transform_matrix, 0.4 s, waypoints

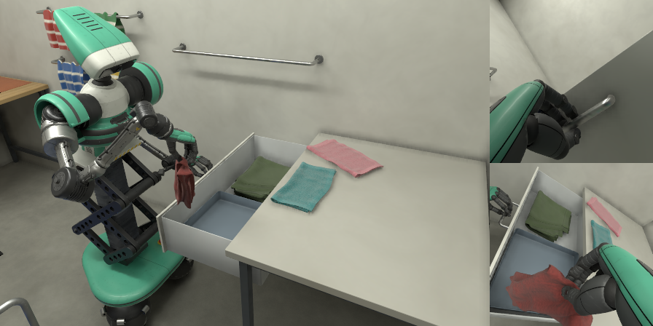R 526 -145 401, -1 0 -100, 30 95 0, 1, tips 17 43 123, 19 61 126, 5 57 125, -12 53 122, -27 54 109. L 373 195 109, 85 -1 -53, -53 0 -85, 3, tips 13 -37 122, 22 -57 125, 1 -53 124, -13 -55 123, -28 -61 110. Base. Camera 1197 -952 976, -42 76 -50, 89 46 -4
right matrix: -0.952 0.305 -0.009 0.526 0.305 0.952 0.001 -0.145 0.009 -0.002 -1.000 0.401; gripper: 0.001; thumb: 0.017 0.043 0.123; index: 0.019 0.061 0.126; middle: 0.005 0.057 0.125; ring: -0.012 0.053 0.122; little: -0.027 0.054 0.109
left matrix: -0.010 -0.529 0.849 0.373 -1.000 -0.003 -0.014 0.195 0.010 -0.849 -0.529 0.109; gripper: 0.003; thumb: 0.013 -0.037 0.122; index: 0.022 -0.057 0.125; middle: 0.001 -0.053 0.124; ring: -0.013 -0.055 0.123; little: -0.028 -0.061 0.110
base: 0.000 0.000 0.000

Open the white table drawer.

right matrix: -0.952 0.305 -0.009 0.525 0.305 0.952 0.000 -0.145 0.008 -0.002 -1.000 0.401; gripper: 0.000; thumb: 0.022 0.080 0.099; index: 0.019 0.035 0.114; middle: 0.005 0.046 0.119; ring: -0.012 0.054 0.122
left matrix: -0.005 -0.531 0.848 0.370 -1.000 -0.004 -0.009 0.194 0.008 -0.848 -0.531 0.109; gripper: 0.019; thumb: 0.015 -0.029 0.125; index: 0.021 -0.062 0.126; middle: 0.003 -0.064 0.125; ring: -0.012 -0.065 0.122; little: -0.028 -0.065 0.109
base: 0.000 0.000 0.001
